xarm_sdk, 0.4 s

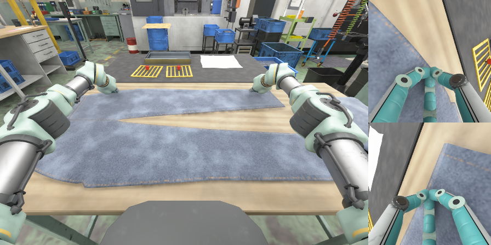R 845 -386 17, 75 -9 -66, -66 8 -75, 0, tips 0 -7 148, 6 2 148, -5 2 148. L 834 386 17, 72 15 -68, 66 14 73, 0, tips 0 7 149, 5 -2 148, -5 -2 148. Base. Head 0 40. Camera 110 0 401, 76 0 -65, 0 -100 0
right.set_servo_cartesian([845.3, -386.5, 16.7, -131.4, 0.2, -97.0])
right.set_gripper_position(0)
right.move_thumb(0.0, -7.1, 148.2)
right.move_index(5.6, 2.2, 147.7)
right.move_middle(-4.8, 2.2, 148.0)
left.set_servo_cartesian([833.7, 386.5, 16.9, 132.8, 0.1, 102.1])
left.set_gripper_position(0)
left.move_thumb(0.0, 6.8, 148.7)
left.move_index(5.0, -2.3, 148.5)
left.move_middle(-5.3, -2.4, 148.3)
base.move(0.0, 0.0, 0.0)
head.move(0.0, 40.2)

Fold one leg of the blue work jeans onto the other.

right.set_servo_cartesian([845.3, -386.9, 14.1, -131.5, 0.2, -97.1])
right.set_gripper_position(254)
right.move_thumb(0.0, 22.4, 128.2)
right.move_index(-27.3, -15.7, 117.8)
right.move_middle(29.1, -16.8, 117.1)
left.set_servo_cartesian([834.4, 386.2, 13.9, 132.9, 0.2, 102.1])
left.set_gripper_position(274)
left.move_thumb(0.0, -23.9, 127.9)
left.move_index(-30.0, 17.7, 116.5)
left.move_middle(29.3, 17.1, 116.9)
base.move(0.2, 0.0, 0.0)
head.move(0.0, 40.4)
